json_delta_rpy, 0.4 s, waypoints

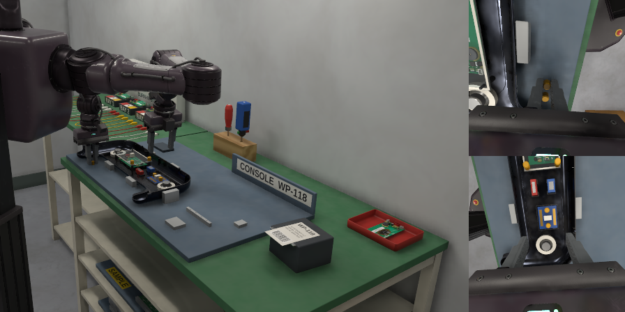R 333 -301 145, 10 14 -98, 81 -58 0, 62. L 397 -4 30, 0 0 -100, -81 58 0, 12. Base. Camera -1024 -943 664, 90 26 -34, 29 -95 4

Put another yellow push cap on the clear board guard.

{"right": {"position": {"x": -0.4, "y": 0.0, "z": 0.2}}, "left": {"position": {"x": 9.9, "y": -7.0, "z": 44.4}, "rotation": {"roll": -0.4, "pitch": 0.0, "yaw": -0.2}, "grip": 0.00}, "base": {"forward": 0.2, "left": 0.3, "turn_left": 0.0}}
